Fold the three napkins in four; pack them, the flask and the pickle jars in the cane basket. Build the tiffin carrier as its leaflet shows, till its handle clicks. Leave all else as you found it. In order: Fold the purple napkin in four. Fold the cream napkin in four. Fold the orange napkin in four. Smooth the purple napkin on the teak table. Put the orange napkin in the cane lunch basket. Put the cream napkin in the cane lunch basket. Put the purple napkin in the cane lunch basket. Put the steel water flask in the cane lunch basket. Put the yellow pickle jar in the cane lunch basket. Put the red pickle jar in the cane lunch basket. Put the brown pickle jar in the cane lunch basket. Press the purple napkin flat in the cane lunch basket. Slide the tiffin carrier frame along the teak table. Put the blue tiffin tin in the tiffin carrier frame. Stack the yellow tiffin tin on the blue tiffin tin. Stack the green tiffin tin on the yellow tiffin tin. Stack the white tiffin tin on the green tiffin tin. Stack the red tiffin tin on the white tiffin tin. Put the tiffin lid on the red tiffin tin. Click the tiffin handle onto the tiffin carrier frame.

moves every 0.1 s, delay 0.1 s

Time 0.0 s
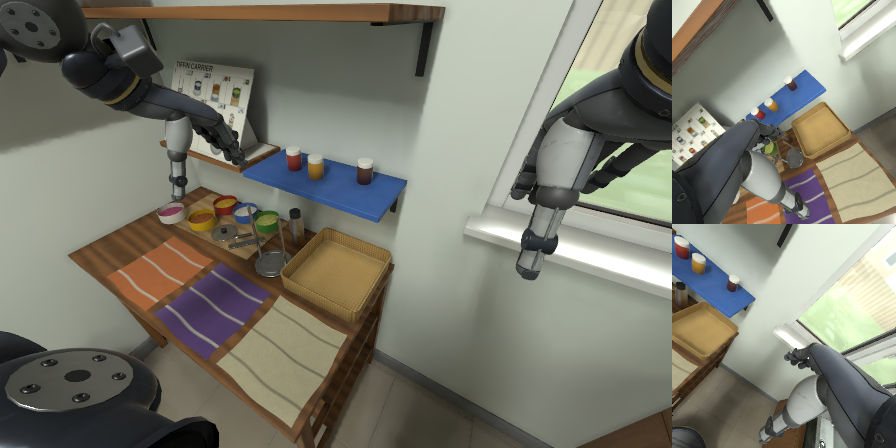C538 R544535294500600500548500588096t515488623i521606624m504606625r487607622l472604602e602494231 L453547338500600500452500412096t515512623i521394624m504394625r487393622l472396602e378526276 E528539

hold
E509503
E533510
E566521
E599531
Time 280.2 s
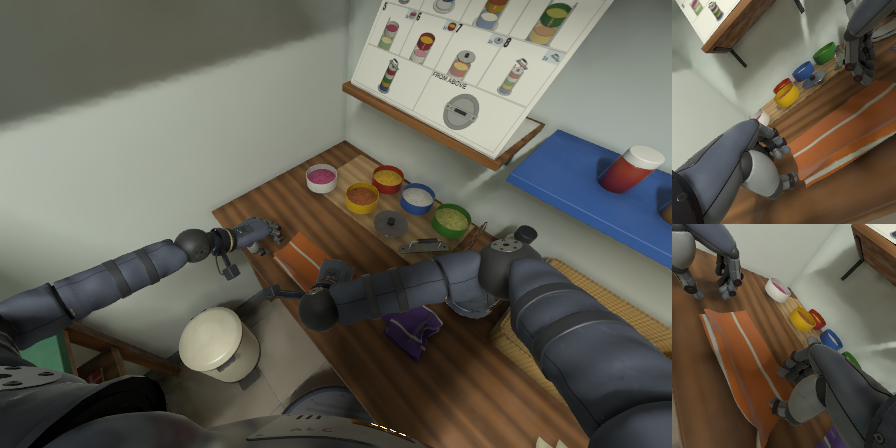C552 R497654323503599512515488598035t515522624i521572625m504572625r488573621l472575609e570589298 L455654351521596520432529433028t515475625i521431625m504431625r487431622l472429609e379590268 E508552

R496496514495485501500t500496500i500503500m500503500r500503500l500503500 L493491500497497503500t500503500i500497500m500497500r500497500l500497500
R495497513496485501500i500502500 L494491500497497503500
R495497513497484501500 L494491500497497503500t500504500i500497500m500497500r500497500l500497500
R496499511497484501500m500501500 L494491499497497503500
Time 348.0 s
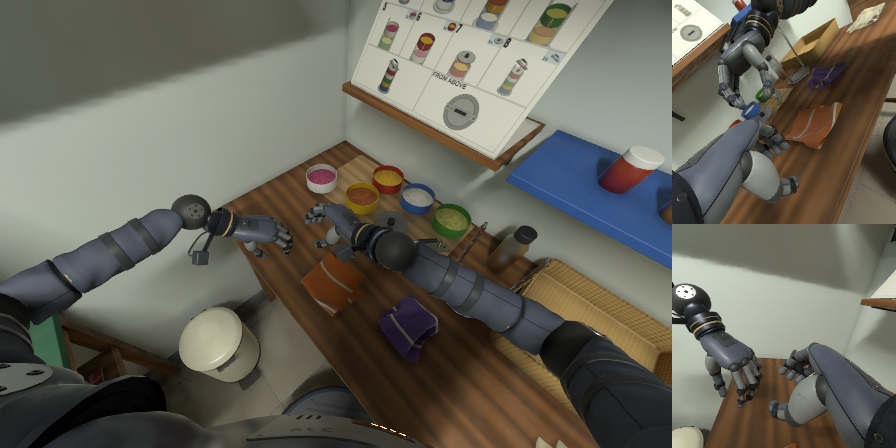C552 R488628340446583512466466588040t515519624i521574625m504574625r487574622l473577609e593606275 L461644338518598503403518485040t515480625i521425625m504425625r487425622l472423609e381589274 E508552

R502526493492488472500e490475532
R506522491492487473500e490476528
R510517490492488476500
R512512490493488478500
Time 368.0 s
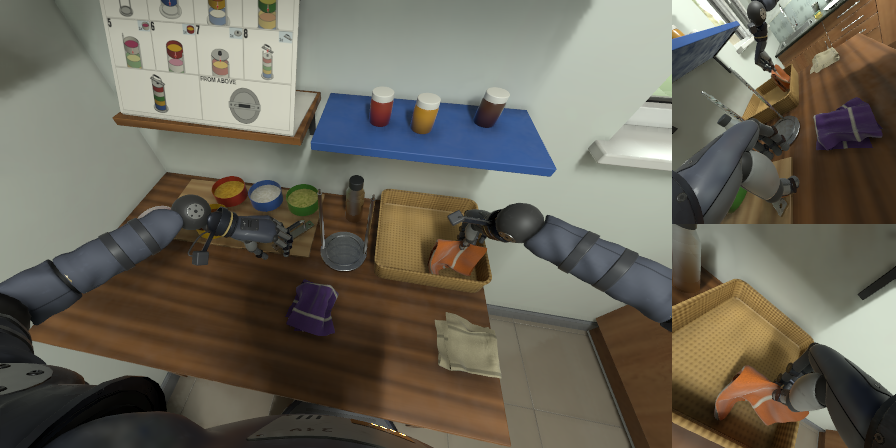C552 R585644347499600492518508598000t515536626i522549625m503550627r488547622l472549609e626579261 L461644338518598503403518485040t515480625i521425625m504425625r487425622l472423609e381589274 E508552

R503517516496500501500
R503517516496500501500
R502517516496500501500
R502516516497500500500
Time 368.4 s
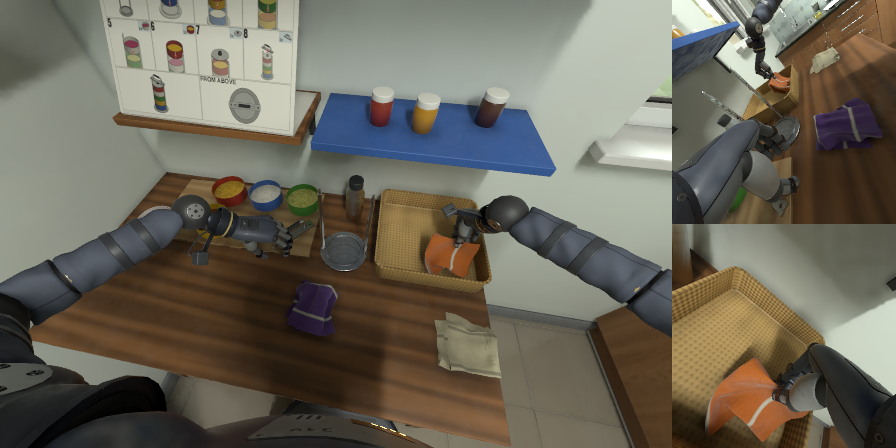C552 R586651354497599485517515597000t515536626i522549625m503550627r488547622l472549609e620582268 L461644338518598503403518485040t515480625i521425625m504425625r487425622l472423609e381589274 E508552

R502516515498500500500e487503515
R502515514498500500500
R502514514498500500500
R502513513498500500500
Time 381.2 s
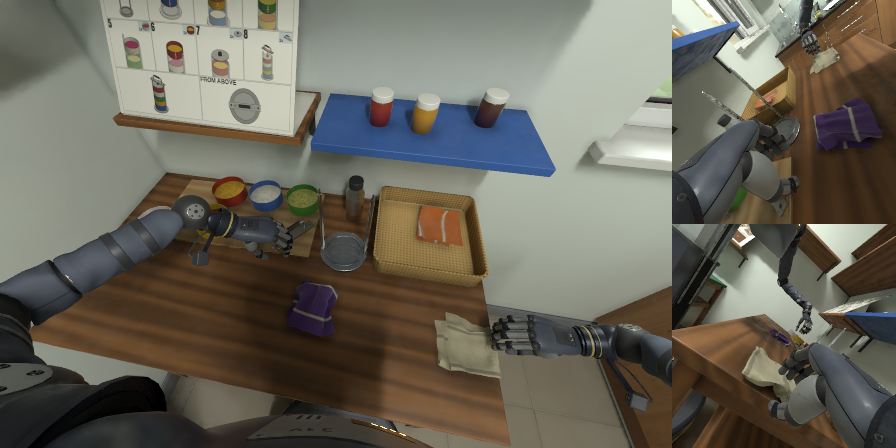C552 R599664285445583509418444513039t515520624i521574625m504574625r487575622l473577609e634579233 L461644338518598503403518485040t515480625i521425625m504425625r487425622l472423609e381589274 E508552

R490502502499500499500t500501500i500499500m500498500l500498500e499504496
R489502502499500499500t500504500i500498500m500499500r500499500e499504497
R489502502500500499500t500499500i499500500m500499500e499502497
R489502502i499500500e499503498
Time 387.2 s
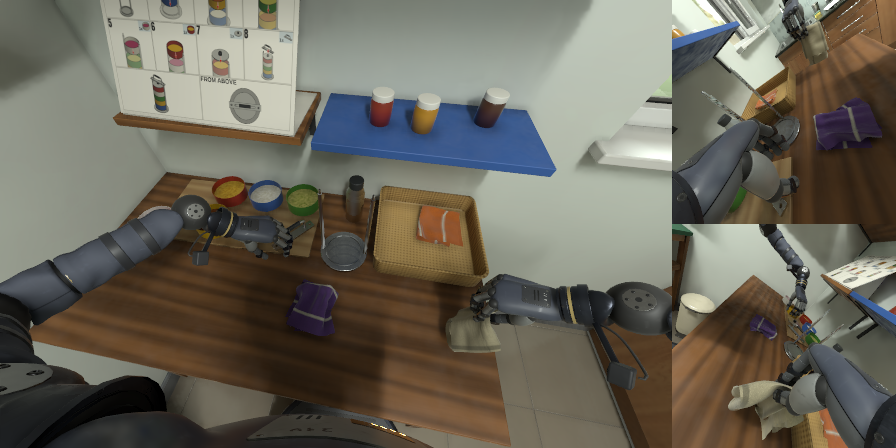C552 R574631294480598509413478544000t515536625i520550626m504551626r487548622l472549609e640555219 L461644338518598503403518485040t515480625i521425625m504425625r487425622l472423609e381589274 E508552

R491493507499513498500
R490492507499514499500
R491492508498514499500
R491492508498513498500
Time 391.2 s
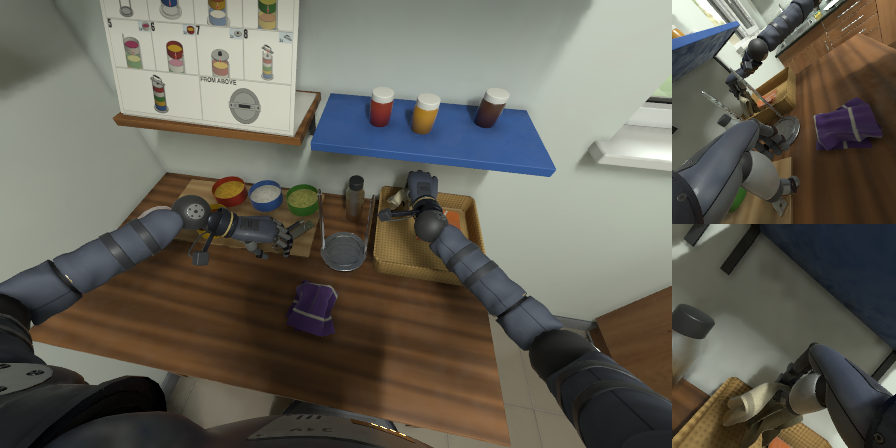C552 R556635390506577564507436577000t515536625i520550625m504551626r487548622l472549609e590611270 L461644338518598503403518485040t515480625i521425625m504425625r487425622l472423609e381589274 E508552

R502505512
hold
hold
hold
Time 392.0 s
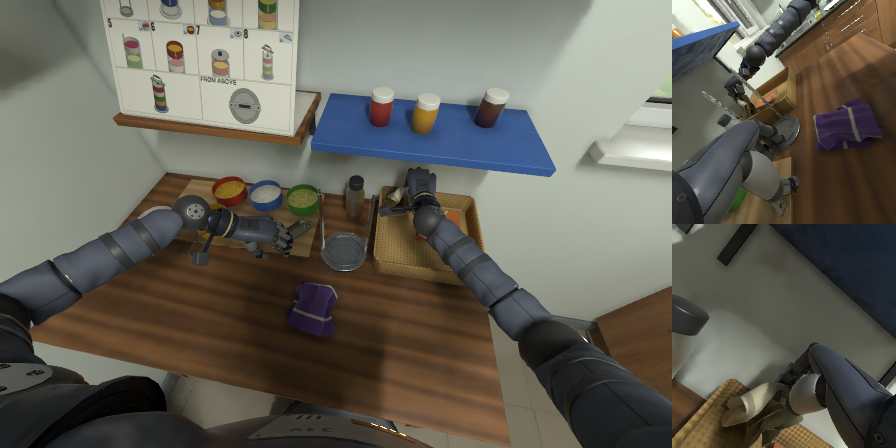C552 R556637393506577564507436577000t515536625i520550625m504551626r487548622l472549609e588611272 L461644338518598503403518485040t515480625i521425625m504425625r487425622l472423609e381589274 E508552

hold
hold
hold
hold
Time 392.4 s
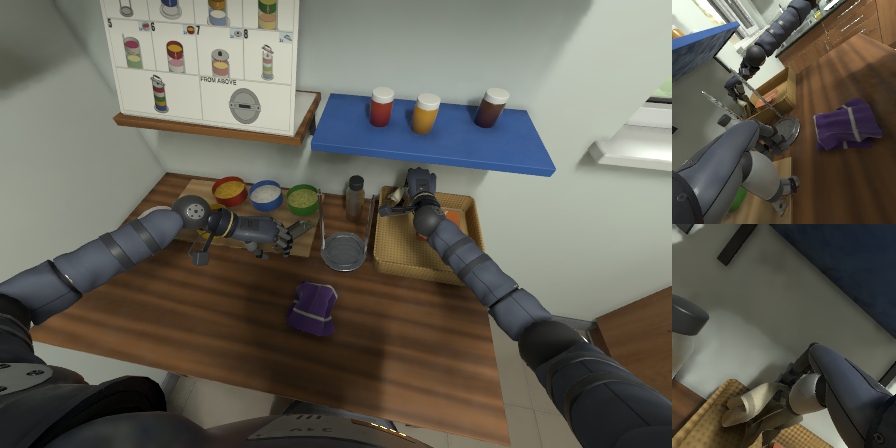C552 R556637393506577564507436577000t515536625i520550625m504551626r487548622l472549609e588611272 L461644338518598503403518485040t515480625i521425625m504425625r487425622l472423609e381589274 E508552

hold
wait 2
R501499505
R501499510501499500500
R502499513502499500500
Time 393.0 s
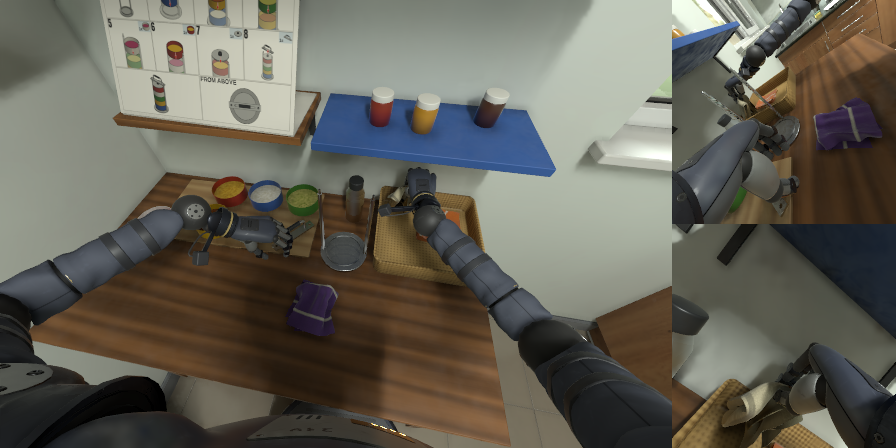C552 R556636395506577564506436576000t515536625i520550625m504551626r487548622l472549609e587610273 L461644338518598503403518485040t515480625i521425625m504425625r487425622l472423609e381589274 E508552

R502499514502500501500
R502499513502500501500
R502500510
R500502503
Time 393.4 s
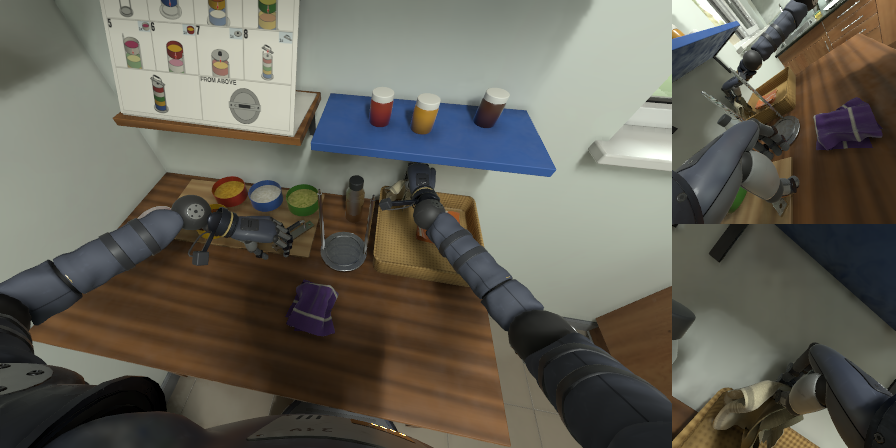C552 R557636401505575566507434575000t515536625i520550625m504551626r487548622l472549609e583609276 L461644338518598503403518485040t515480625i521425625m504425625r487425622l472423609e381589274 E508552

R499505494499500500500
R499508489498500500500
R499509488498500500500
R498511486498500500500
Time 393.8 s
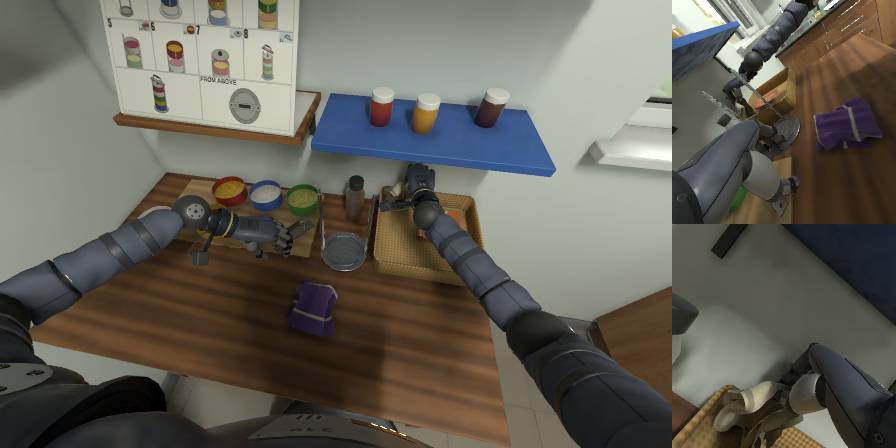C552 R557639398505576565507435576000t515536625i520550625m504551626r487548622l472549609e584611274 L461644338518598503403518485040t515480625i521425625m504425625r487425622l472423609e381589274 E508552

R498511486498500500500e507504491
R498511485497500500500
R499511485497500500500
R498513485496500500500
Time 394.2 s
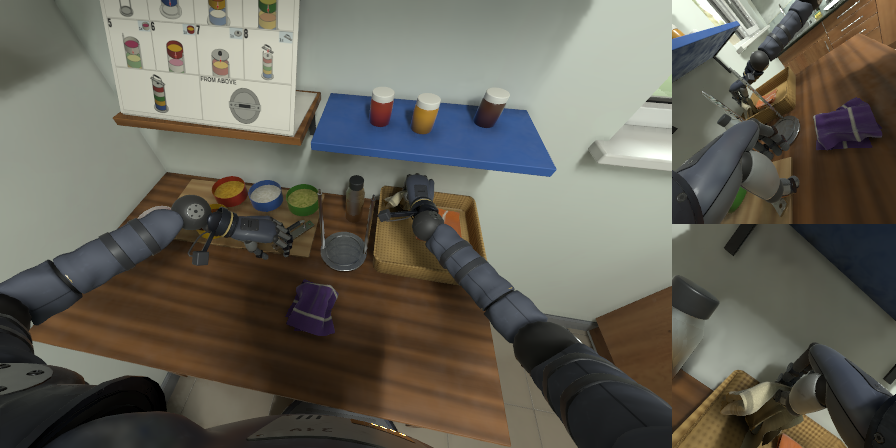C552 R556644392505578562506438578000t515536625i520550625m504551626r487547622l472549609e587613270 L461644338518598503403518485040t515480625i521425625m504425625r487425622l472423609e381589274 E508552

R498514485496500501500
R498514485496500501500
R498514484496500500500
R498513484496500500500
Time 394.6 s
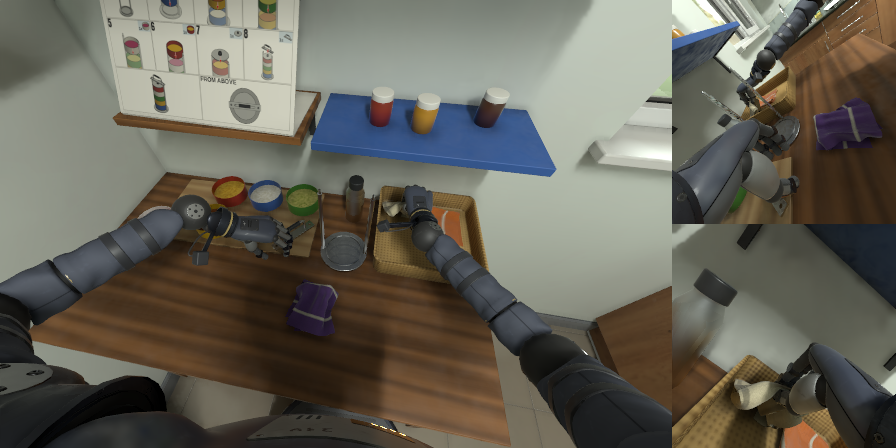C552 R555650385505582557507443582000t515536625i520550625m504551626r487548622l472549609e588615266 L461644338518598503403518485040t515480625i521425625m504425625r487425622l472423609e381589274 E508552

R498513485496500500500
R498514485495500500500
R498513486495500501500
R498512486496500501500
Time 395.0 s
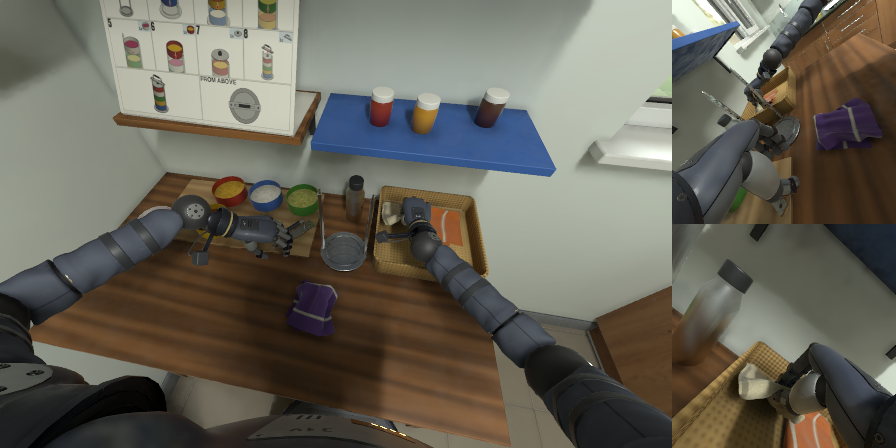C552 R554656378504586552507448585000t515536625i520550625m504551626r487548622l472549609e590616262 L461644338518598503403518485040t515480625i521425625m504425625r487425622l472423609e381589274 E508552

R498512486496500500500e505500495
R498511488496500500500
R499510489496500500500
R499509489496500501500
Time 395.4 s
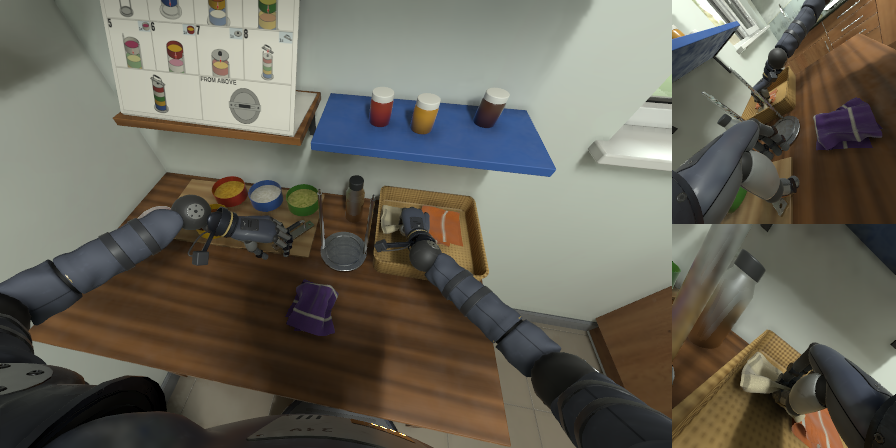C552 R553661373504588546507453588000t515536625i520550625m504551626r487548622l472549609e591616260 L461644338518598503403518485040t515480625i521425625m504425625r487425622l472423609e381589274 E508552

R499508491
R499505495499500500500
hold
hold
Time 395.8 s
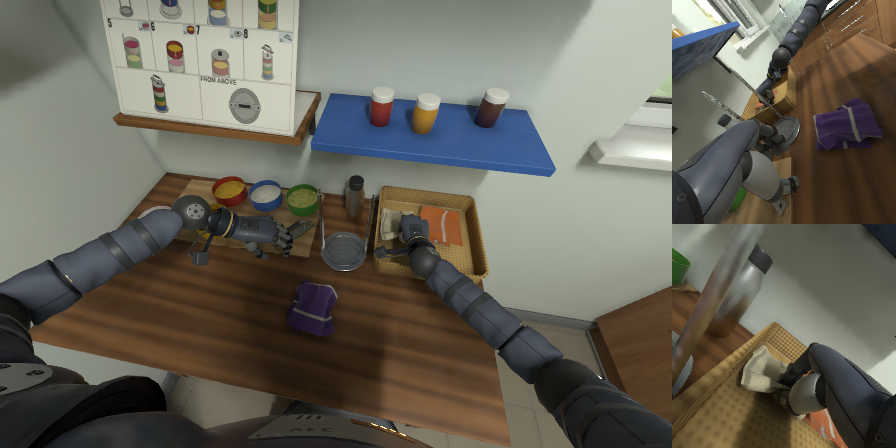C552 R553664369503590544508456590000t515536625i520550625m504551626r487548622l472549609e591617259 L461644338518598503403518485040t515480625i521425625m504425625r487425622l472423609e381589274 E508552

hold
Rt501514495i500492497m500497498r500501500l500502500
R500499499t501505498i501502500m500505499r500509500l499508501
Rt500494499i501515501m500513499r500515501l500517500
Rt500491500i500519501m500515500r500515500l500520500
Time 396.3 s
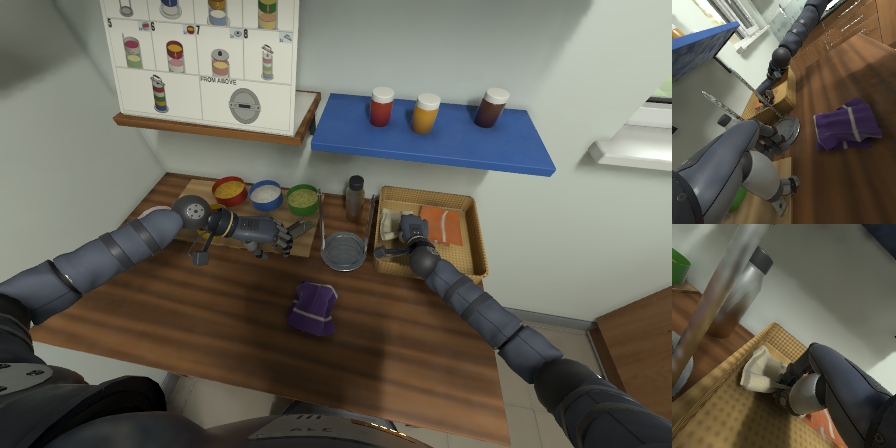C552 R553664369503590544508456590003t515536624i521552626m504556625r487555622l471556610e592617258 L461644338518598503403518485040t515480625i521425625m504425625r487425622l472423609e381589274 E508552

Rt500489500i500519499m500512500r501510499l501514499
Rt500494501i500508499r500507499
hold
Ri500498500r500503500
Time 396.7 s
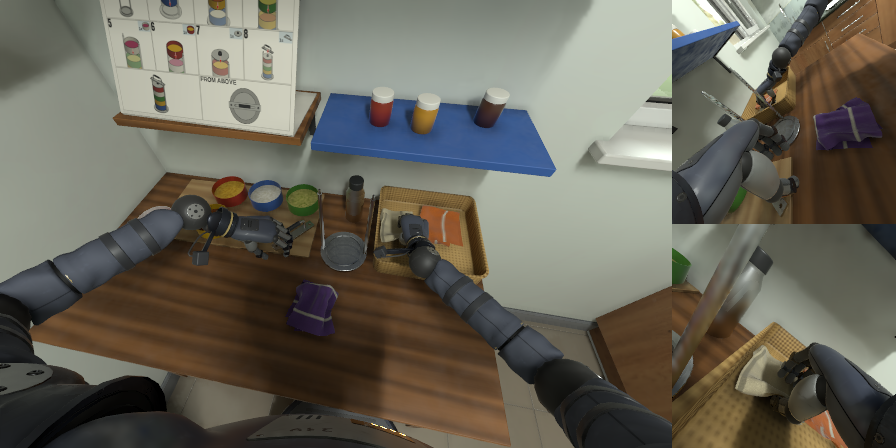C552 R553664369503590544508456590027t515526625i521568626m504568625r487567622l472570609e592617258 L461644338518598503403518485040t515480625i521425625m504425625r487425622l472423609e381589274 E508552

R500500499
R500500498
R500500497
R500499496
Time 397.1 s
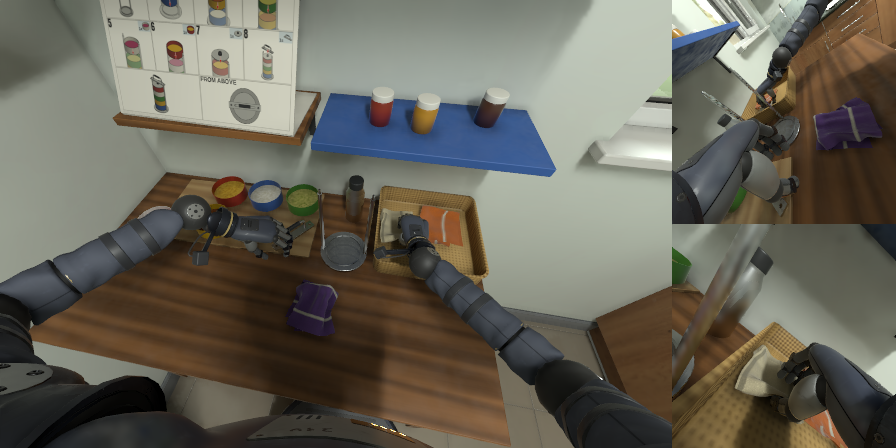C552 R553664368503590544508456590026t515526625i521567626m504568625r488568622l472570609e592617258 L461644338518598503403518485040t515480625i521425625m504425625r487425622l472423609e381589274 E508552

R500499495
R500500495
R499500495
hold
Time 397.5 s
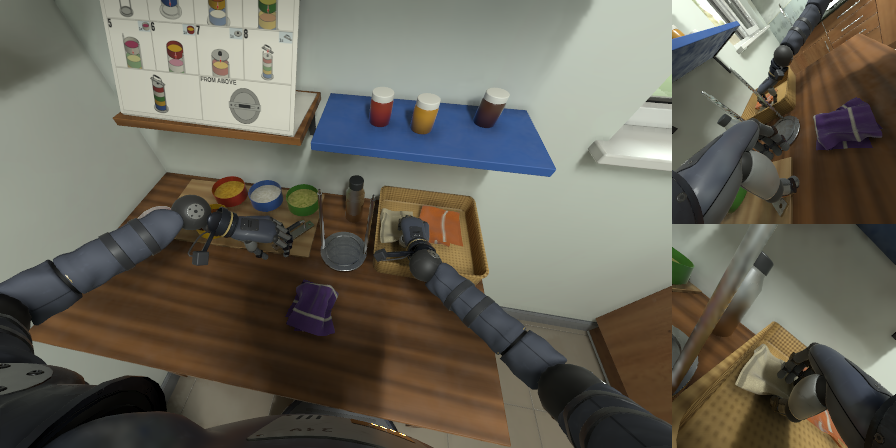C552 R552664366503590544508456590026t515526625i521567626m504568625r488568622l472570609e592617256 L461644338518598503403518485040t515480625i521425625m504425625r487425622l472423609e381589274 E508552

R500497496499500500500
R499491492497500500500
R498487491496500500500t500498500i500502500m500502501r500502500l500502500
R499484492496500500500
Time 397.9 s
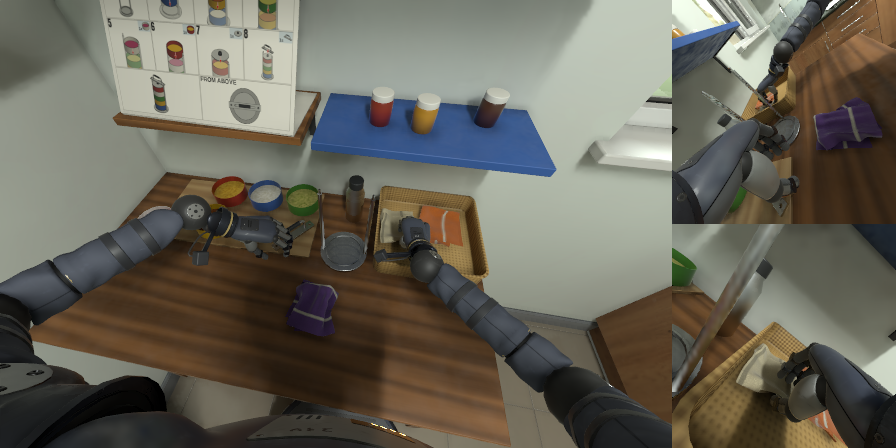C552 R552660363504591541508459591027t515526625i521567626m504568625r488568622l472570609e595616256 L461644338518598503403518485040t515480625i521425625m504425625r487425622l472423609e381589274 E508552

R500484493496499500500t500496500i500504500m500503500r500504500l500504500
R499484494496499500500
R499484494496499500500t500496500i500504500m500504500r500504500l500504500
R499483494497499501500e510491504
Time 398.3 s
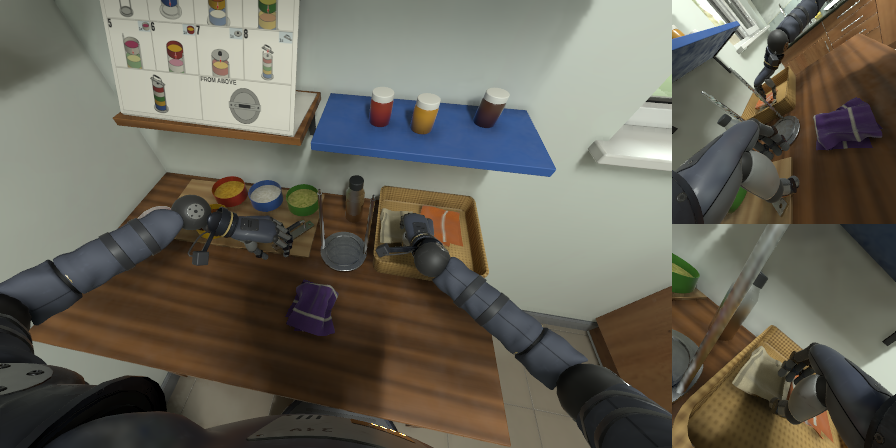C552 R552653360503594535507465593034t515522625i521571626m504571625r488572622l472574609e599614256 L461644338518598503403518485040t515480625i521425625m504425625r487425622l472423609e381589274 E508552

R499483494497500501500t500496500i500504500m500504500r500504500l500504500
R500484494496500500500
R500487495497499500500
hold
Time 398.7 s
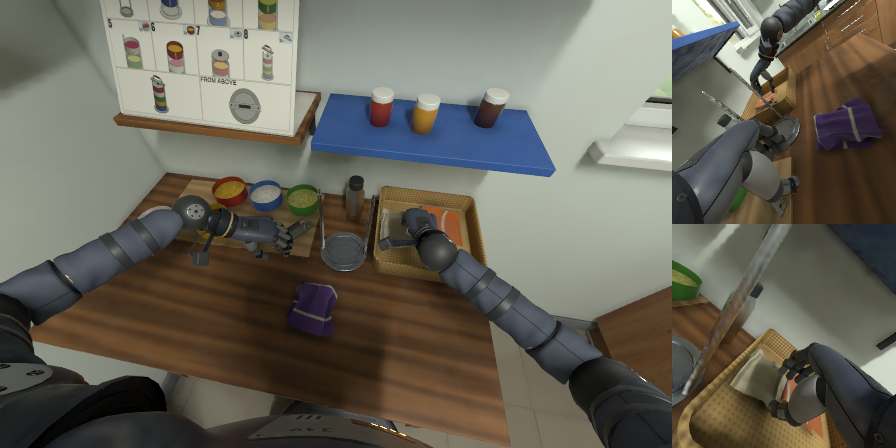C552 R551647358502595531506469595042t515519625i521575626m504575625r488576622l472578609e602611258 L461644338518598503403518485040t515480625i521425625m504425625r487425622l472423609e381589274 E508552

hold
hold
R498499493498498500500
R496497486497495500500
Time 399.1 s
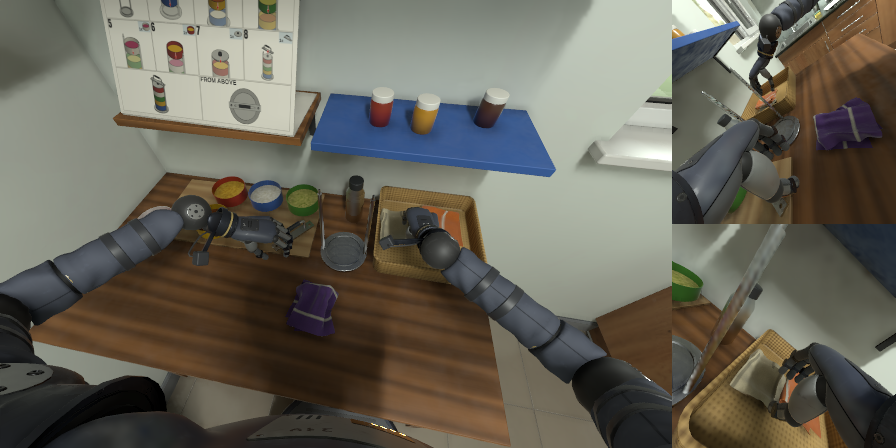C552 R551646356502595530505470595042t515518625i521575626m504575625r488576622l472578609e603610258 L461644338518598503403518485040t515480625i521425625m504425625r487425622l472423609e381589274 E508552

R496496482497493500500
R496495480496492500500
R495494479496491500500
R494494479496490499500
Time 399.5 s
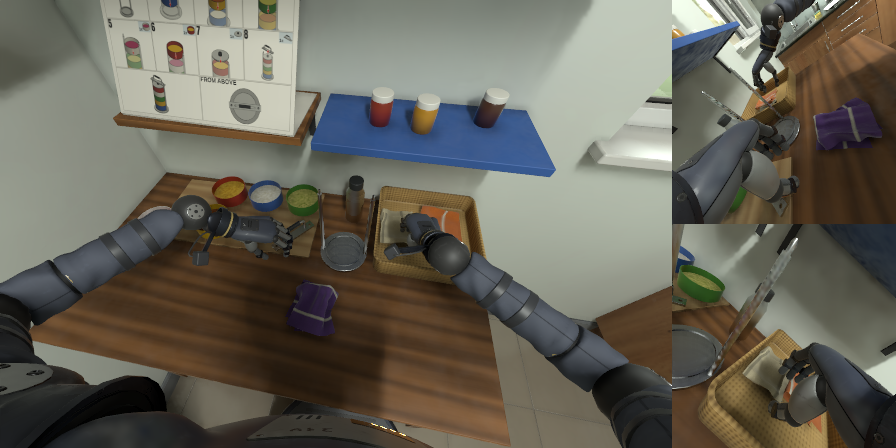C552 R549644348499597525494475597042t515518625i521575626m504575625r488576622l472578609e608607255 L461644338518598503403518485040t515480625i521425625m504425625r487425622l472423609e381589274 E508552

R494494477495489499500
R494493476495489500500e517486497
R494493475495489500500e516485497
R493494476495489500500
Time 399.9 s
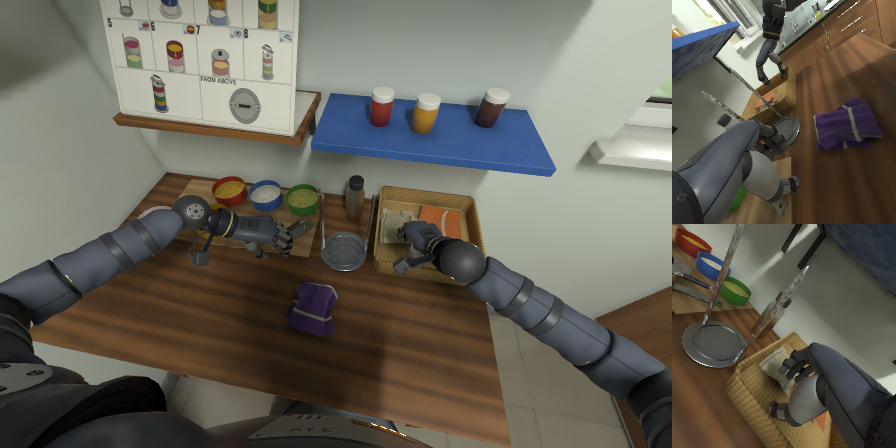C552 R546641337496598518477482596042t515518625i521575626m504575625r488576622l472578609e615602253 L461644338518598503403518485040t515480625i521425625m504425625r487425622l472423609e381589274 E508552

R488497481496488499500
R483501485497487499500
R479503488498486499500
R479503488498486499500
